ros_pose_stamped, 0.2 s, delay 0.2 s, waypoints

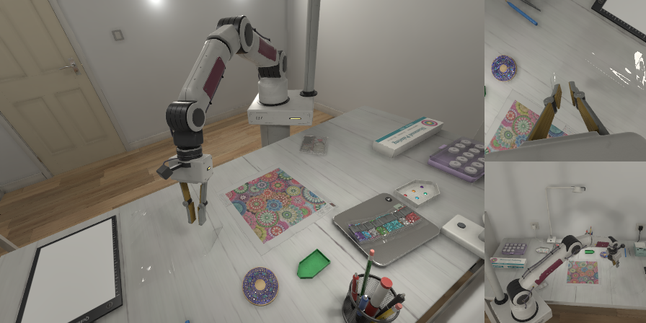R 773 -88 92, 31 0 -95, 0 -100 0, 20. Camera 1106 202 561, -75 -29 -59, -28 95 -12
pose: {position: {x: 0.7730, y: -0.0879, z: 0.0918}, orientation: {x: -0.987, y: -0.001, z: -0.159, w: 0.001}}
gripper: {position: 0.0202}

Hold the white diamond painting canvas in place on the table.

pose: {position: {x: 0.7779, y: 0.0213, z: 0.0920}, orientation: {x: -0.987, y: 0.000, z: -0.160, w: 0.001}}
